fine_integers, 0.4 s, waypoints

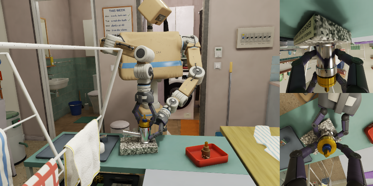R 479 -154 130, -1 0 -100, 68 74 0, 44, tips 0 -29 146, 0 31 146. L 480 -150 61, 53 -73 -42, 81 59 0, 44, tips 0 29 145, 0 -31 146. Base. Camera 1307 -333 448, -96 19 -21, 20 98 -3
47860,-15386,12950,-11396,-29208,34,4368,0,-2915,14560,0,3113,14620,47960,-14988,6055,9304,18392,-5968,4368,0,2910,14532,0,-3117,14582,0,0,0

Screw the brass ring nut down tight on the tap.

47862,-15250,13011,-16177,-26892,60,2860,0,263,13207,0,-1509,12355,48007,-14705,5673,9319,18469,-5897,2877,0,-310,13167,0,1492,12398,5,-1,3
